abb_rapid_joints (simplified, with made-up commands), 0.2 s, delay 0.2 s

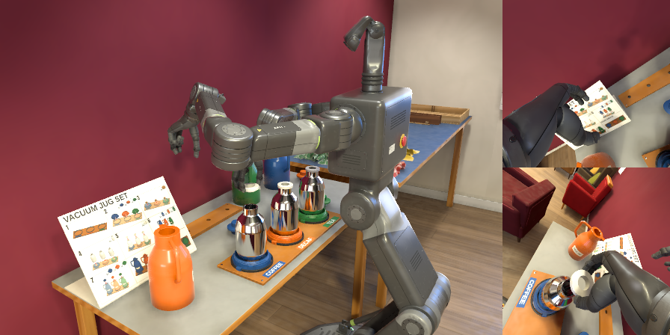R joints 79 -10 -84 95 61 -66 31, 288 256 296, 0 0 -100, 26 97 0, 52, tips 15 12 124, 24 79 126, 7 79 126, -10 42 57, -22 42 52. L joints 93 70 -77 110 73 -75 40, 482 340 402, 1 -1 -100, -100 0 -1, 67, tips 15 -6 124, 24 -88 125, 6 -88 125, -10 -41 66, -22 -39 60. Torso joints 369. Base. Camera -487 1312 811, 56 -76 -33, -81 -58 -2
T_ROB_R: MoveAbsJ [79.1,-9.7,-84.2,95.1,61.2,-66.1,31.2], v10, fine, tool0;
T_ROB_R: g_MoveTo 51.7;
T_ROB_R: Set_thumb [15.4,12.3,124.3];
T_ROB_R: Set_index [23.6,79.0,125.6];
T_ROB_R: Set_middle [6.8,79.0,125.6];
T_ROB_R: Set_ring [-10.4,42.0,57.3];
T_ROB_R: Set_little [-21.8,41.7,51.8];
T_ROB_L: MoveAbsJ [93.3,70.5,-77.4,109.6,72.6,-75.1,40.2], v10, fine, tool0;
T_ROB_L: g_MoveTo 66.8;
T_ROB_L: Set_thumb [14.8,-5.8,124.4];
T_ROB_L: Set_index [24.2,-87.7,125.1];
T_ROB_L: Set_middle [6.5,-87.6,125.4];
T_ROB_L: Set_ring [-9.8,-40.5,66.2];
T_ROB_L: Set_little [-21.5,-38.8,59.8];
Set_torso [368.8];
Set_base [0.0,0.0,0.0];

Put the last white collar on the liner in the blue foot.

T_ROB_R: MoveAbsJ [77.9,-9.3,-88.3,94.3,59.4,-62.1,32.1], v100, fine, tool0;
T_ROB_R: g_MoveTo 36.7;
T_ROB_R: Set_thumb [16.5,20.5,123.2];
T_ROB_R: Set_index [23.6,74.4,124.8];
T_ROB_R: Set_middle [7.0,76.8,124.9];
T_ROB_R: Set_ring [-10.6,42.2,57.1];
T_ROB_R: Set_little [-21.4,41.7,51.7];
T_ROB_L: Set_thumb [14.8,-6.1,124.4];
T_ROB_L: Set_index [24.2,-87.9,125.1];
T_ROB_L: Set_ring [-9.8,-40.6,65.4];
T_ROB_L: Set_little [-21.4,-38.8,59.8];
Set_base [0.0,-0.2,0.0];
